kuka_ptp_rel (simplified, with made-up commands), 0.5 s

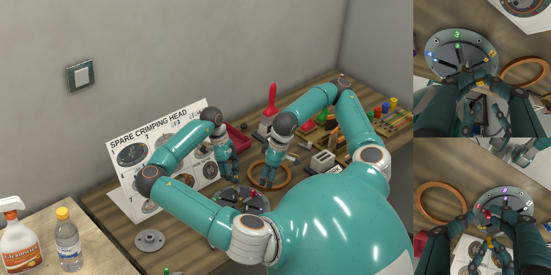R joints 115 59 -62 138 98 -93 -17, 348 -81 905, 11 6 -99, -53 85 -1, 26, tips 0 -22 146, 12 21 146, -12 21 147. L joints 112 45 -65 97 -69 89 18, 434 -10 891, -29 -21 -93, 50 -86 4, 0, tips 0 10 145, 12 -1 144, -12 -12 147. Torso joints 363. Base. Camera -616 921 2172, 62 -48 -63, -60 -80 2

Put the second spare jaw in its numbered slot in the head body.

R: PTP_REL {A1 -0.06, A2 0.12, A3 0.04, A4 0.07, A5 0.00, A6 0.04, A7 -0.05}
L: PTP_REL {A1 -1.17, A2 -1.55, A3 -1.17, A4 -0.84, A5 -1.70, A6 -1.13, A7 -0.41}
